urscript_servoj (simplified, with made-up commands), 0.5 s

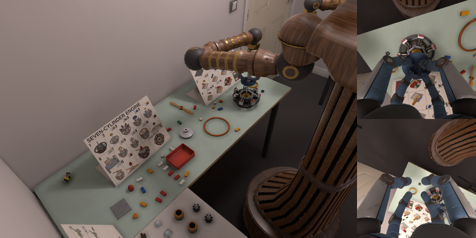R joints 76 79 -88 143 84 -100 -18, 435 -301 1116, 0 0 -100, 10 100 0, 43, tips 0 -32 179, 32 0 179, 0 31 179, -32 0 179. L joints 27 77 -100 115 74 -87 43, 533 -10 994, 0 0 -100, -69 72 0, 29, tips 0 25 179, 32 0 179, 0 -23 179, -33 0 179. Torso joints 442. Base. Camera -408 982 1965, 64 -32 -70, -52 -85 -9
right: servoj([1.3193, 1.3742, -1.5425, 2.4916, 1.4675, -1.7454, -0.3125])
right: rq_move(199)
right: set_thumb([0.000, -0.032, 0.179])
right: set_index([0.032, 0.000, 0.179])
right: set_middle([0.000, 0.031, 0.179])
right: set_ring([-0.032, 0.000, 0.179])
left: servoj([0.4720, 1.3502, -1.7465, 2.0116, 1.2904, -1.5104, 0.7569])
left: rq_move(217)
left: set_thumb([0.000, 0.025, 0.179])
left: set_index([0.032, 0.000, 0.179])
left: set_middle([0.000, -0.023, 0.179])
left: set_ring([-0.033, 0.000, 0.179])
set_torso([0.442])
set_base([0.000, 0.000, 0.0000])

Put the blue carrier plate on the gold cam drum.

right: servoj([1.3212, 1.3736, -1.5430, 2.4914, 1.4670, -1.7448, -0.3146])
right: set_middle([0.000, 0.032, 0.179])
left: servoj([0.4739, 1.3401, -1.7548, 2.0078, 1.2770, -1.5020, 0.7553])
left: rq_move(237)
left: set_thumb([0.000, 0.018, 0.176])
left: set_index([0.023, 0.002, 0.175])
left: set_middle([0.000, -0.016, 0.176])
left: set_ring([-0.023, 0.001, 0.175])
